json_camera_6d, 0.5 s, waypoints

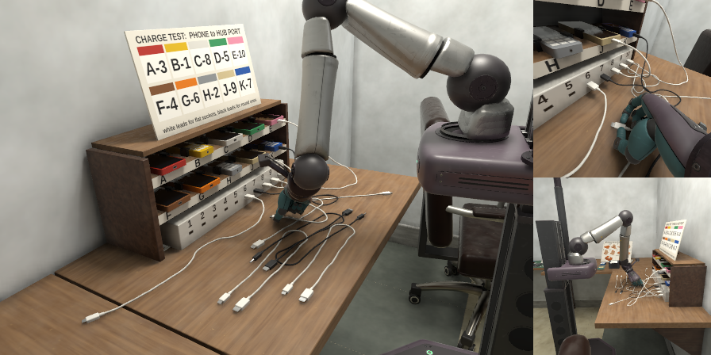R 28 104 1022, -39 80 46, 27 -37 89, 1, tips 17 34 107, 20 57 109, 7 45 63, -10 43 56, -22 42 51. Base. Camera 479, -5 -93 -37
{"arm": {"position": [0.028, 0.104, 1.022], "rotation": [-0.880, -0.469, 0.073, 0.272, -0.373, 0.887], "gripper": 0.001, "thumb": [0.017, 0.034, 0.107], "index": [0.020, 0.057, 0.109], "middle": [0.007, 0.045, 0.063], "ring": [-0.010, 0.043, 0.056], "little": [-0.022, 0.042, 0.051]}, "base": [0.000, 0.000, 0.000]}

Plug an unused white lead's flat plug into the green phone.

{"arm": {"position": [0.028, 0.107, 1.022], "rotation": [-0.878, -0.473, 0.076, 0.276, -0.369, 0.887], "gripper": 0.000, "thumb": [0.017, 0.038, 0.105], "index": [0.019, 0.053, 0.107], "middle": [0.007, 0.045, 0.064], "ring": [-0.010, 0.043, 0.057], "little": [-0.021, 0.041, 0.052]}, "base": [0.000, 0.000, 0.000]}
